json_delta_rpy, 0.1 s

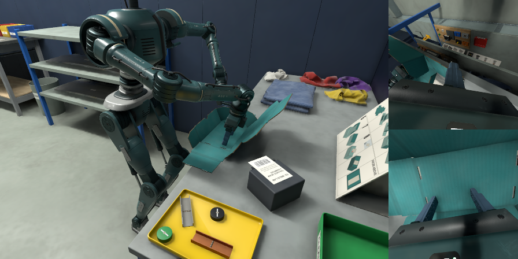R 485 -42 816, -22 -1 -98, -3 100 0, 79. L 372 237 810, 44 -57 -69, 37 82 -44, 0. Base. Camera 730 -848 1341, -39 77 -50, 89 45 0

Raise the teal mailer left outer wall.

{"left": {"position": {"x": 10.0, "y": -0.4, "z": -9.8}}}
